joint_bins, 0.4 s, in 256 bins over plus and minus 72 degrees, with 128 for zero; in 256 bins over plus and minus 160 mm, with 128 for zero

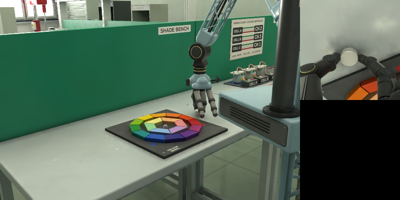R joints 16 40 25 120 -35 28 -133, 606 44 20, -2 1 -100, -98 19 2, 37, tips 0 -33 177, 30 125 157, 0 27 179, -30 125 157. Torso joints 581. Base. Camera -628 779 496, 89 -35 -29, -37 -93 -3

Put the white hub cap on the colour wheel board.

122 120 133 133 133 131 135 36 128 128 128 128 128 128 128 127 128 128 128 128 128 128 128 128
